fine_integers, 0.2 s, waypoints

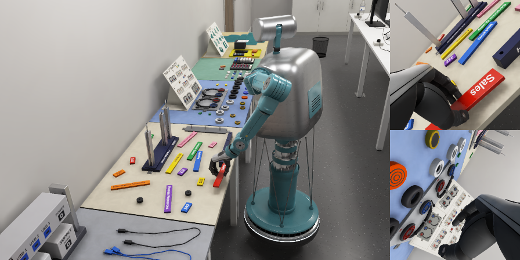R 549 -413 133, 93 -17 -32, 17 98 -1, 27, tips 15 17 124, 15 76 125, 7 44 74. L 100 532 48, 0 0 -100, -96 -29 0, 22, tips 15 -26 124, 21 -62 125, 4 -63 125. Base. Camera -656 1662 1005, 55 -69 -47, -80 -59 -6
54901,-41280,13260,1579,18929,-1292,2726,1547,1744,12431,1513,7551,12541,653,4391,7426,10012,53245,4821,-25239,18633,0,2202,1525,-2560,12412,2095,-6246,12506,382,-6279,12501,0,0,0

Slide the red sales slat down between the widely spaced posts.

54914,-41267,13247,1579,18931,-1290,2700,1593,1803,12420,1596,7601,12544,654,4394,7439,10077,53247,4850,-25224,18639,-13,734,1647,-4655,11760,2038,-5077,12108,415,-5605,12227,-5,17,1
